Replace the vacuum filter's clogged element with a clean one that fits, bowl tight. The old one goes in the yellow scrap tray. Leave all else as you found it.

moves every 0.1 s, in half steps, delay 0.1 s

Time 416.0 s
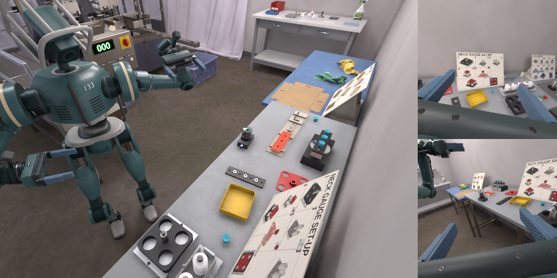C540 R386628374593509537537497407110e278664382 L482580436550515415413505450110e468630528

hold
B500501501
B501504502
B502508504
B503511507
B504515509
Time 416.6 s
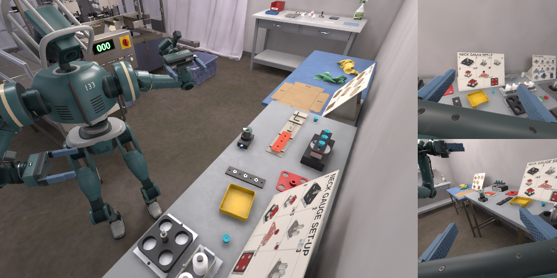C540 R388627375592509537538497407110e280664382 L483580437551515415414505450110e469630529

B505519511
B506522513
B506525515
B507528516
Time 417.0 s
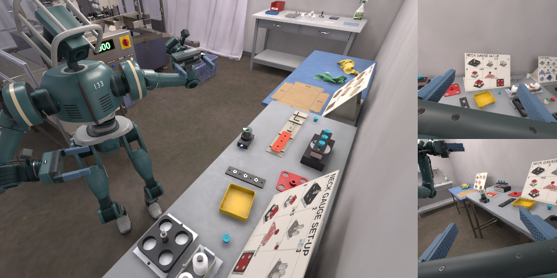C540 R399628378591509540541497409110e291664382 L492580444553515417415505447110e475630535

B507531517
B508533519
B508535521
B509536521
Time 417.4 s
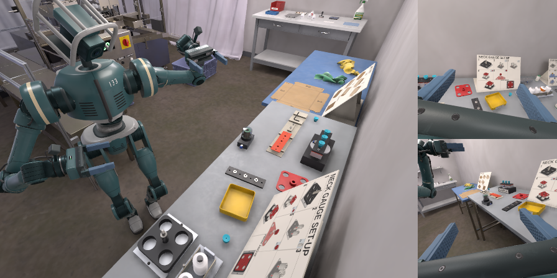C540 R416628384589509545545497411110e308664383 L506580455557515420418505443110e484630545

B509537522
B510539523
B510540523
B510540523
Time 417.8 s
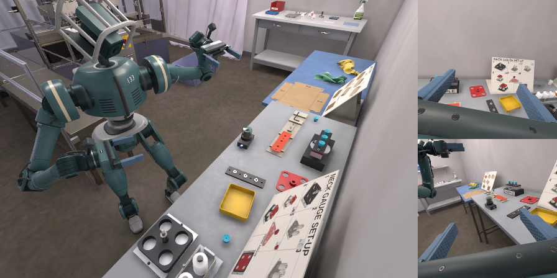C540 R437628393586509551551497414110e330664385 L522580470563515424422505437110e494630558

B509539523
B509538522
B509537521
B509536521
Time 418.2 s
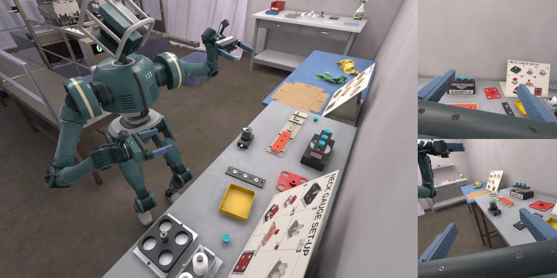C540 R459628405582509556557497418110e352664389 L539580487568515428427505432110e505630573

B508535521
B508533519
B507530517
B507527516
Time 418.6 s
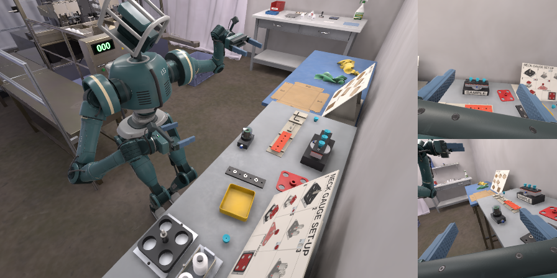C540 R480627417578509562562497422110e376664395 L554580504572515433431505427110e515630589

B506524515
B505521513
B504518510
B504515508
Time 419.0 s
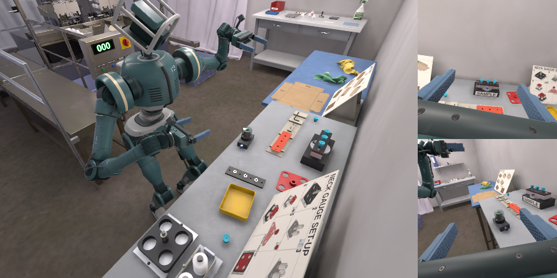C540 R491628424576509565565497424110e386664397 L562580514575515435434505425110e518630597

B503511506
B502507504
hold
hold
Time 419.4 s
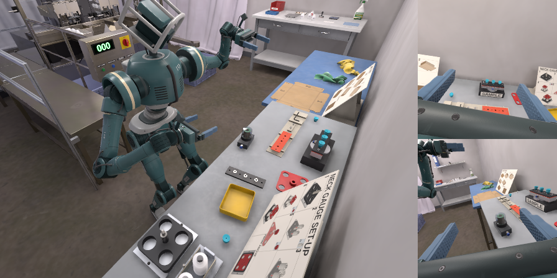C540 R497628429574509566567497426110e393664400 L566580520576515437436505424110e521630601

hold
hold
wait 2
L502502500
L504506499502502500500
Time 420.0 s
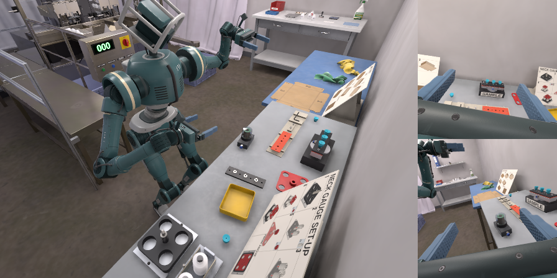C540 R496628429574509566567497426110e393664400 L565580520576515437436505424110e521630601

L506510499506502500500
L508514498508502500500e505506495
L511518495510504500500e508512490
L513524495513506501500e508514490
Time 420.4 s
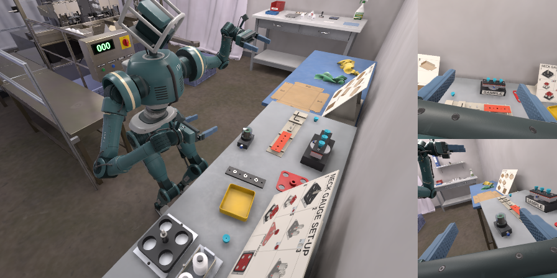C540 R496628429574509566567497426110e393664400 L567582520575517437435508425110e521631601

L515528494516508500500e506514490
L516532492518510499500e507516488
L517536487520512499500e511518485
L516542482522516499500e512520483
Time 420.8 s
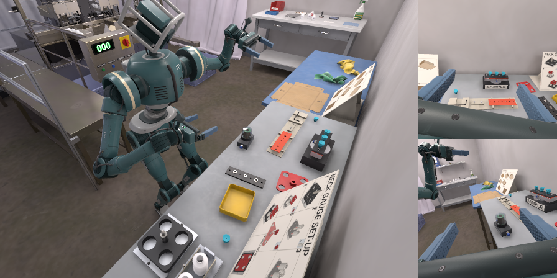C540 R496628429574509566567497426110e393664400 L570589518571525434430518431110e523635598

L515544478522518497500e510520481
L514548472524522496500e513520478
L512550466526526496500e518520473
L509552461527528493500e521520468
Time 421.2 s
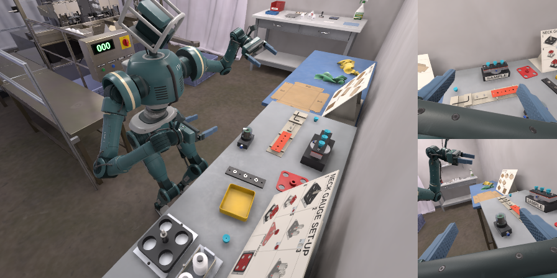C540 R496628429574509566567497426110e393664400 L573597513563534430423529444110e525638594

L503554456529532491500e520520466
L499556449531536490500e524520463
L494556442530542488500e525514461
L488554437529546484500e525512459
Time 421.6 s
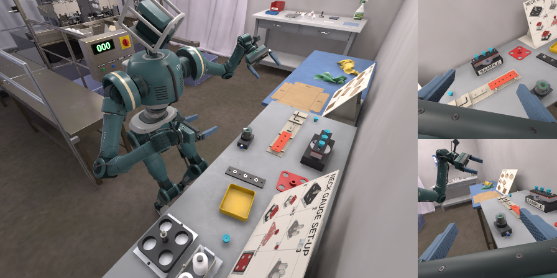C540 R496627429574509566567496426110e393664400 L574609503549546426415543471110e530642587

L483552434529548483500e526510456
L477552432528552481500e529508451
L472550431527556477500e529504451
L466548430527558475500e529498451
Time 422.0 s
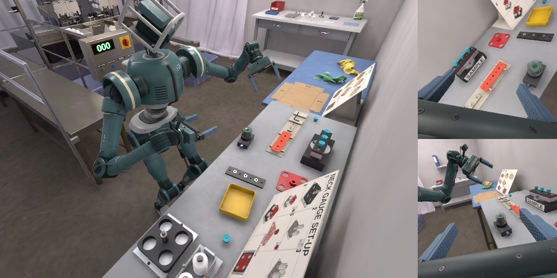C540 R497628429574509566567497425110e393664400 L571620489528558423418556513110e536644578

L462544431527560475500e530492449
L459542434524562473500e530488447
L458542438524564471500e528486448
L455540443524566471500e526480448
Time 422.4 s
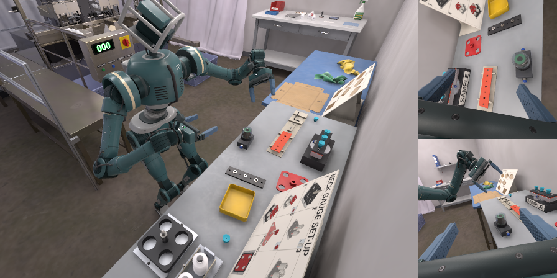C540 R497628429574509566567497426110e393664399 L563630474507569428446563556110e542643567

L456538449521564470500e525476450
L460536456521564470500e523472453
L462536464522564472500e521470453
L466532471522562474500e520466456
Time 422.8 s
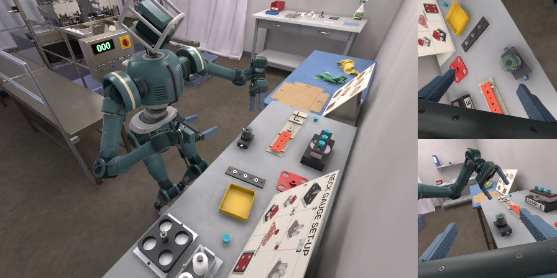C540 R497628429574509566567497426110e393664400 L553639463492581442494558581110e548638555

L471532476520558474500e519462460
L477530483520556474500e515464463
L483526488521554476500e514462464
L488524495519550479500e511462468
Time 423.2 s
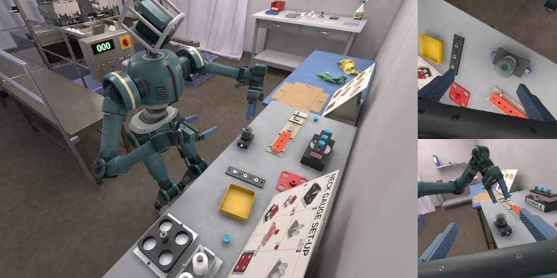C540 R497628429574509566567497426110e393664400 L547646458487591460541541581110e552630546

L494522500520546481500e509462469
L499518502520542483500e507462471
L501516504519538485500e506462474
L503514505517534487500e504470483
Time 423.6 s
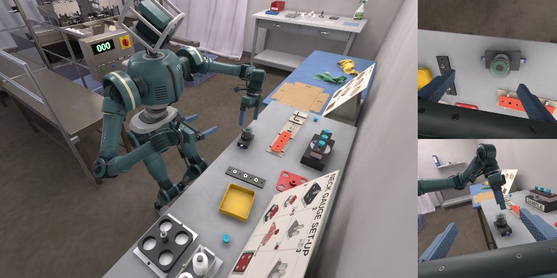C540 R497628429574509566567497426110e393664400 L545651457491597479573521565110e554622540

L506510509516530490500e502474485
L508508508514526490500e502472483
L508506506512522491500e501476489
L508504506511518493500e501478487
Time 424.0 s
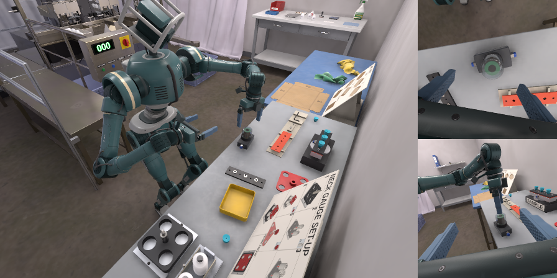C540 R497628429574509566567497426110e393664400 L546653459496600493587507548110e554616536

L506502507509512496500e500484494
L505502505505508497500e500488494
Re498498500 L502500501503506497500
hold
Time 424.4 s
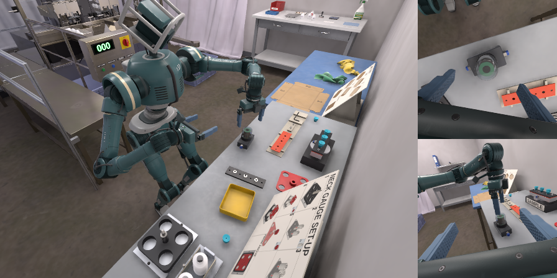C540 R497627429574509566567496426110e393664399 L548654460500600499592501539110e554612534

hold
hold
hold
R514508505499498502466 L500500500500500500466
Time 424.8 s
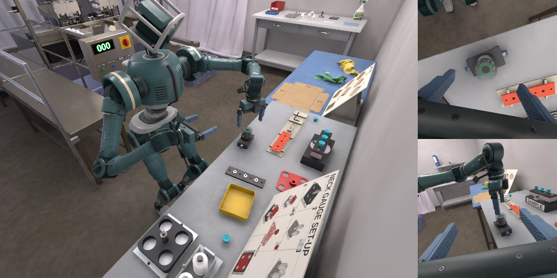C540 R496628429574509566567497426110e393664399 L548654460500600500592500538110e554611534

R531520509497496503500
R555536515493492506500
R573548521490488511500
R582554525488488511500
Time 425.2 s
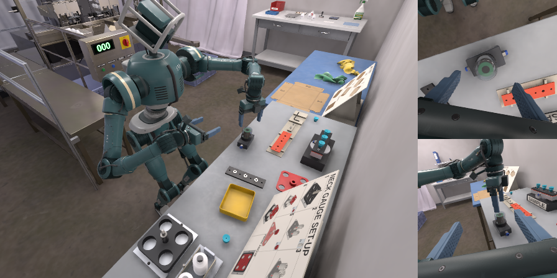C540 R503632430572512568569496428088e399664399 L548654460500600500592500538087e554611534

R584556524488488511500
R584556524488488511500
R584556524488488511500
R578560524488488511500
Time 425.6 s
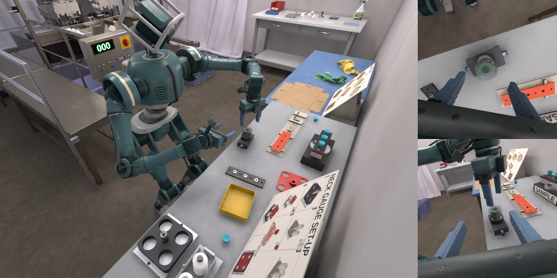C540 R521644436563524574576497435076e418663400 L548654460500600500592500538076e554611534

R570566526488488511500
R552576528488488511500
R534582531488488511500
R518570522492492508500
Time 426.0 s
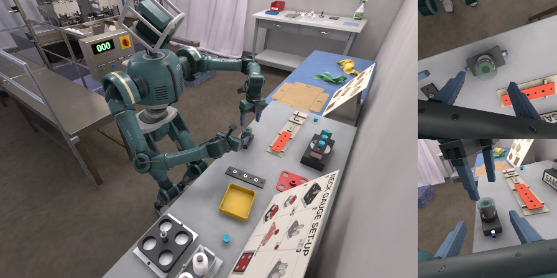C540 R536658441554535577582498443076e434660404 L548654460500600500592500538076e554611534

R510546516495496505500
R504524507497498503500
hold
hold
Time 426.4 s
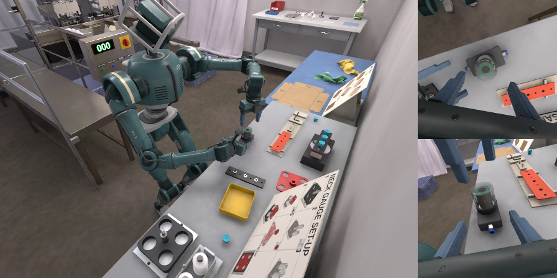C540 R539669445548540578585500447076e438660407 L548654460500600500592500538076e554611534

hold
R504506507 L496516501500502500500
R510516516 L493532504500504500490
R518528531500498500500 L493546504500508500500
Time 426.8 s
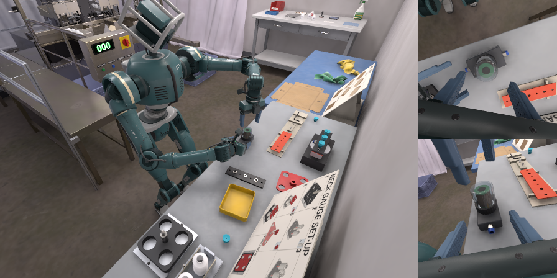C540 R539670446548541577585500447076e438660408 L547656460500600500593500537076e554612534

R522536540500496500492 L497554503500510500500
R520538538 L498556500498510500500
R516536529 L498550500498508500500
R511526518 L498538500500506500500
